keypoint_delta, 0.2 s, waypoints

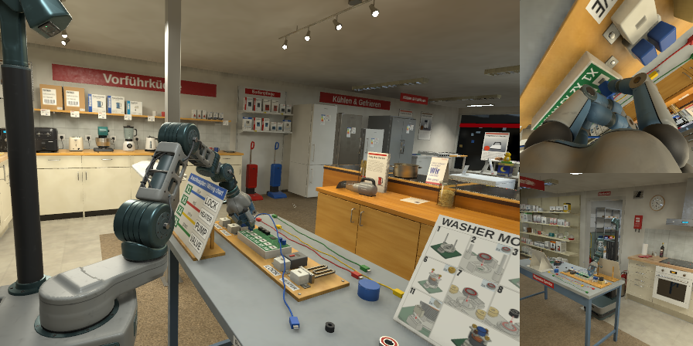R -22 394 1180, 44 86 27, 75 -52 42, 0, tips 0 21 129, 17 0 155, 0 -19 96, -16 0 154. Base. Camera 467, 1 15 99, 100 -5 0

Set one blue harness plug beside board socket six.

R500502500498500500498501500t500507492i481500489m500495502r518500490 B500500500
